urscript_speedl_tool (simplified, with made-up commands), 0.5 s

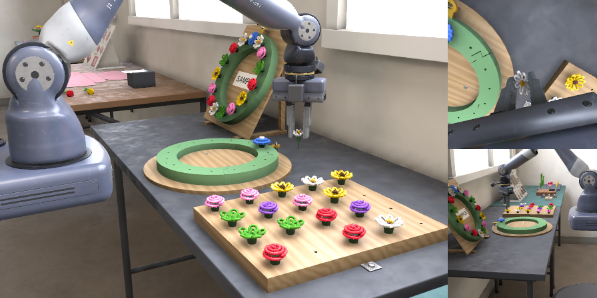R 161 286 1070, 1 100 -1, 94 -1 -34, 22. Base. Camera 396, -1 29 96, 100 2 0

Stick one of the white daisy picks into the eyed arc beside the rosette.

speedl(in_tool([0.125, -0.161, 0.030, 0.00, -0.01, 0.00]), a=5)
rq_move(214)
set_base([0.000, 0.000, 0.000])
